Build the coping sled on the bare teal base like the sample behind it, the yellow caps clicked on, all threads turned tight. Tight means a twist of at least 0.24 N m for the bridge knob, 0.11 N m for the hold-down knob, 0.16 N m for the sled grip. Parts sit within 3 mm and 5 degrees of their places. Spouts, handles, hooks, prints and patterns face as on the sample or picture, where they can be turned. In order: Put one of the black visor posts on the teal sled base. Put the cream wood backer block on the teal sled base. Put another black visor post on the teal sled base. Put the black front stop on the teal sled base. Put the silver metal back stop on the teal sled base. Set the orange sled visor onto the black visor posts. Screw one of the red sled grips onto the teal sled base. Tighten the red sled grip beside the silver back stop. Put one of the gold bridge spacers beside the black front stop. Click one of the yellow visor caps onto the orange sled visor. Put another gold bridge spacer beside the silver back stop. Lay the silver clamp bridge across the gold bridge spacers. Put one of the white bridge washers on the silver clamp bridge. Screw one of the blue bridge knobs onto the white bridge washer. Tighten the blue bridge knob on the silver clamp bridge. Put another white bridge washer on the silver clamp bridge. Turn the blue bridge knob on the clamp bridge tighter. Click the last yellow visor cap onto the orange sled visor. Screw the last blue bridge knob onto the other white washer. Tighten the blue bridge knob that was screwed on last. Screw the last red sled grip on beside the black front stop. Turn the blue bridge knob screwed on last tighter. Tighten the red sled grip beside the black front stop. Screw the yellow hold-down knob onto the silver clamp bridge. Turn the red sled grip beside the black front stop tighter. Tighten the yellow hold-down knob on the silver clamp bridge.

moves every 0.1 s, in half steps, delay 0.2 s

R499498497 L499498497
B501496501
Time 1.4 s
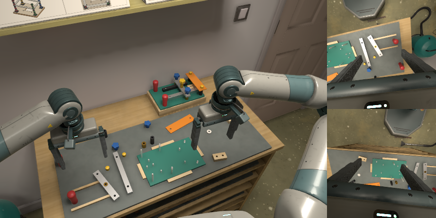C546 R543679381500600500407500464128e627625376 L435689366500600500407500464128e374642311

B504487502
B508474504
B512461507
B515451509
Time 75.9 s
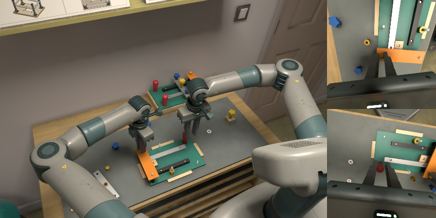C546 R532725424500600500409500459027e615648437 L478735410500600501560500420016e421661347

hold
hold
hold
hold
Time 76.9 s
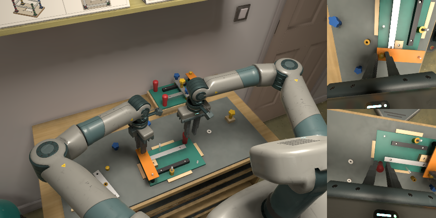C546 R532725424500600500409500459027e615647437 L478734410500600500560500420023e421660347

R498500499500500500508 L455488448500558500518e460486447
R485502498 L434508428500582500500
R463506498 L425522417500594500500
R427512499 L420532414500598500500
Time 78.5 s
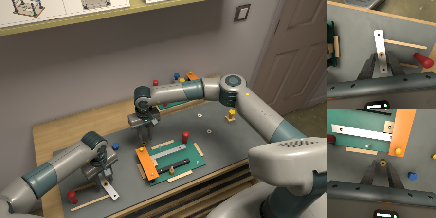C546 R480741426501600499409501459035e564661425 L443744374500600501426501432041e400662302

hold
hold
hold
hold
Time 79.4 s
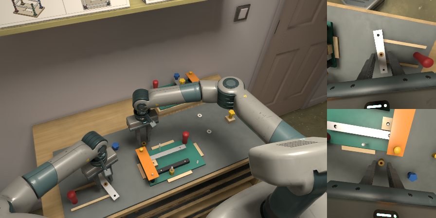C546 R480742426500600500409500459035e564662425 L443744374500600500426500432041e400662302

hold
hold
R503512499
R504524498
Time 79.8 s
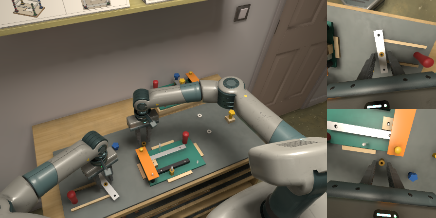C546 R480742426500600500409500459035e564662425 L443744374500600500426500432041e400662303

R502534497
R502532497
R503526499
R503516499
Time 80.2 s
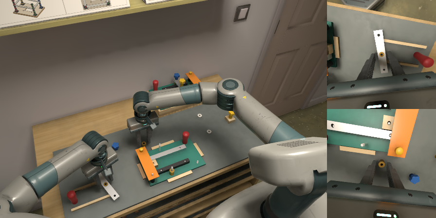C546 R480747426500600500409500459035e564664425 L443744374500600500426500432041e400662303

R503508499
R503504499500500500479
hold
hold
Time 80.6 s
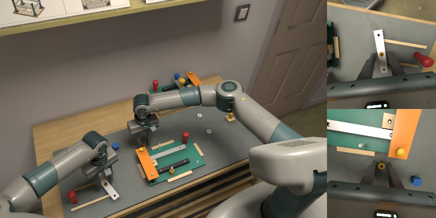C546 R480749426500600500409500459019e564666425 L443744374500600500426500432041e400662303

R503502499
R503498499
R503486499
R506468499
R511430497
R521400492e520436513
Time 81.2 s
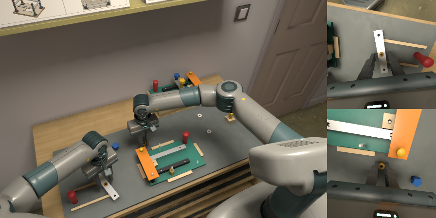C546 R480748426500600500409500459019e564665425 L443744374500600500426500432041e400662303

R546382487
R569386480
R589416476
R592452478
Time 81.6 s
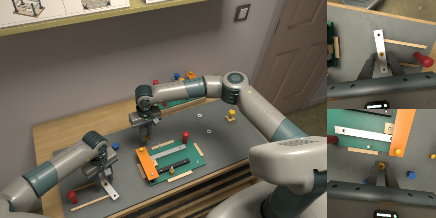C546 R485731425500600501409500459019e571654428 L443744374500600500426500432041e400661303

R570492483
R540518490
R516522493
hold
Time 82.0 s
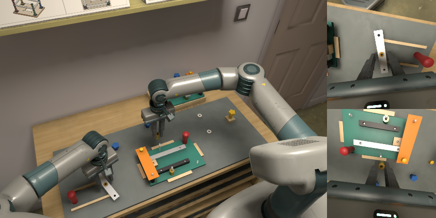C546 R497727422500600500409500459019e581650432 L444743374500600500426500432041e400661303

hold
hold
hold
hold
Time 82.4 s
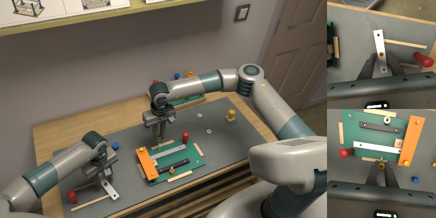C546 R497729421500600500409500459019e581652432 L443744374500600500426500432041e400661303

R508506491 L501508498
R511514483 L501516498
R511522483 L501522498
R508524491 L503520499
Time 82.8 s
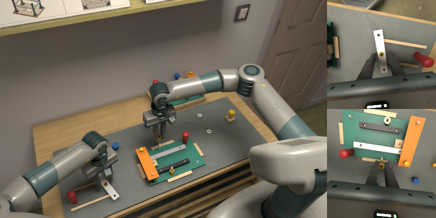C546 R498730420500600500409500459019e582652432 L443745374500600500426500432041e400662303

R505526496 L503516499500500500500
R504528498 L503510499
R503528499
R503528499 L503502499500500500479
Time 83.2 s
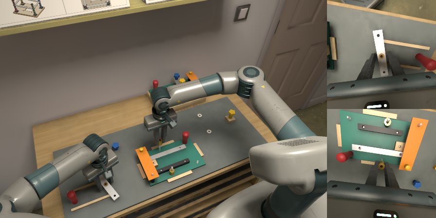C546 R499734419500600500409500459019e582655432 L443748374500600500426500432041e400664303

R503518499
L503500499
hold
L501500498500500500493
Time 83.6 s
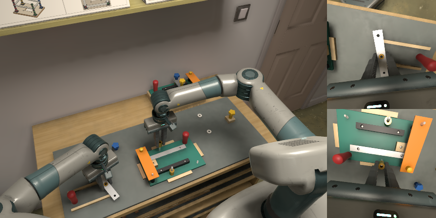C546 R499737419500600500409500459019e582657432 L443748374500600500426500432027e400664303

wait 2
R503502499
R503498499
R503492499
R501490498
R501492498
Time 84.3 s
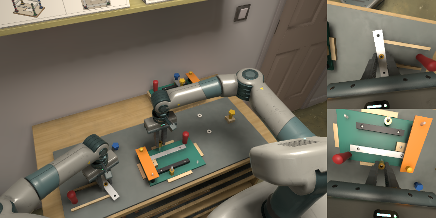C546 R499737419500600500409500459019e582657432 L443748374500600500426500433027e400664303

R501500498
R501508498
R503512499
hold
